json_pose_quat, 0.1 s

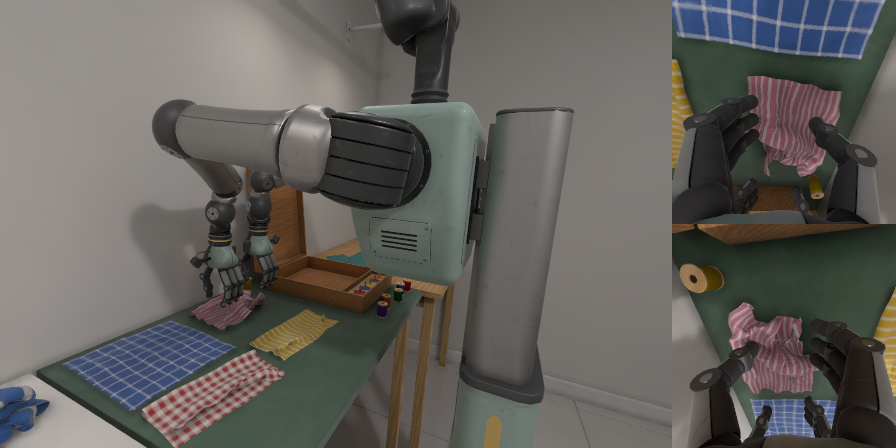R 578 -142 84, 4 0 -100, -100 -1 -4, 59, tips 0 -39 145, 23 38 147, 0 38 147, -23 38 147. L 580 3 78, 3 -1 -100, 100 1 3, 59, tips 0 39 145, 23 -37 147, 0 -37 147, -23 -37 147. Base. Camera -90 622 437, 45 -88 -16, -88 -47 5
{"right": {"position": [0.578, -0.142, 0.084], "rotation": [0.014, -0.711, 0.703, -0.014], "gripper": 0.059, "thumb": [0.000, -0.039, 0.145], "index": [0.023, 0.038, 0.147], "middle": [0.000, 0.038, 0.147], "ring": [-0.023, 0.038, 0.147]}, "left": {"position": [0.580, 0.003, 0.078], "rotation": [0.012, 0.702, 0.712, 0.007], "gripper": 0.059, "thumb": [0.000, 0.039, 0.145], "index": [0.023, -0.037, 0.147], "middle": [0.000, -0.037, 0.147], "ring": [-0.023, -0.037, 0.147]}, "base": [0.000, 0.000, 0.000]}

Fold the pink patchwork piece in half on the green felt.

{"right": {"position": [0.545, -0.143, 0.084], "rotation": [0.004, -0.712, 0.703, -0.005], "gripper": 0.060}, "left": {"position": [0.555, 0.006, 0.077], "rotation": [0.006, 0.702, 0.712, 0.000], "gripper": 0.060, "thumb": [0.000, 0.040, 0.145], "middle": [0.000, -0.038, 0.147]}}
